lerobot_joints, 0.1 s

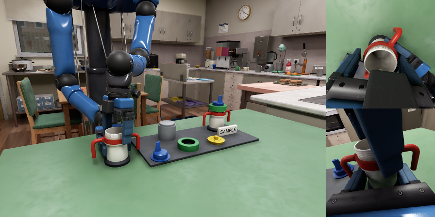R joints -18 -8 82 -107 -25 -68, 564 -153 46, 98 -10 -14, -11 -99 0, 65. L joints -36 41 53 4 -89 -37, 565 -152 87, 4 -11 -99, -96 -29 0, 90. Torso joints 723. Camera 1127 -340 326, -81 52 -25, 54 84 1
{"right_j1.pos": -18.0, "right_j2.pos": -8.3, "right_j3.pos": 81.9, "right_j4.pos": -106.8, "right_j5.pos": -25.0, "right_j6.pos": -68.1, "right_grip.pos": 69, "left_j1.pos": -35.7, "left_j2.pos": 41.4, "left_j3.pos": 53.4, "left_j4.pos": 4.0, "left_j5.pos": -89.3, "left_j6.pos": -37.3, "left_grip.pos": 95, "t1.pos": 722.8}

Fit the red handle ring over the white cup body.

{"right_j1.pos": -18.1, "right_j2.pos": -8.3, "right_j3.pos": 81.7, "right_j4.pos": -106.9, "right_j5.pos": -25.1, "right_j6.pos": -68.1, "right_grip.pos": 61, "left_j1.pos": -35.8, "left_j2.pos": 41.5, "left_j3.pos": 54.7, "left_j4.pos": 4.0, "left_j5.pos": -90.7, "left_j6.pos": -37.2, "left_grip.pos": 95, "t1.pos": 722.8}
